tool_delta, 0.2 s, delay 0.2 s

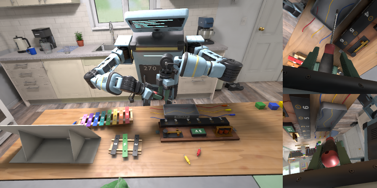R 73 444 681, 75 58 33, -41 1 91, 32. L 106 453 693, -7 100 -4, 42 0 -91, 54. Base. Camera 637, -3 53 85, 100 5 0

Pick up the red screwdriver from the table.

R500500500500500500468 L500499445500500500500
